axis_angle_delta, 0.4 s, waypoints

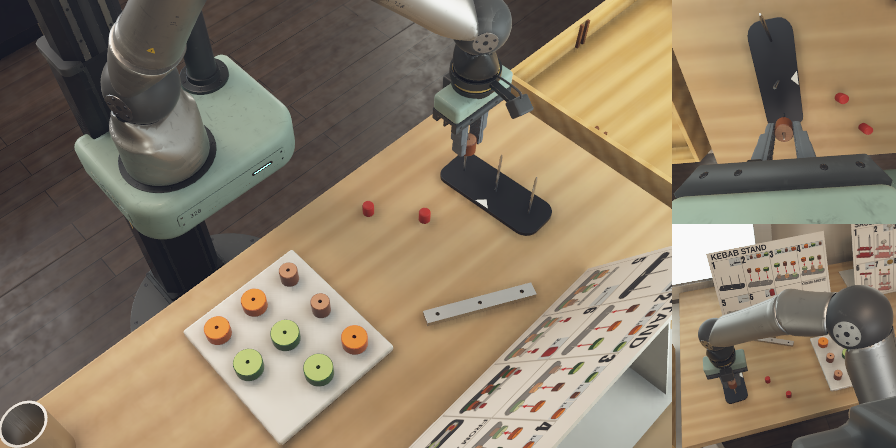R 408 326 898, 0 0 -100, 0 -100 0, 25. Camera 905 -278 1781, -48 33 -81, 65 76 -7

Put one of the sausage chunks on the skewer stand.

position: -0.1 0.0 -4.8; rotation: 0.46 -0.87 0.17 0.1; gripper: 2.2
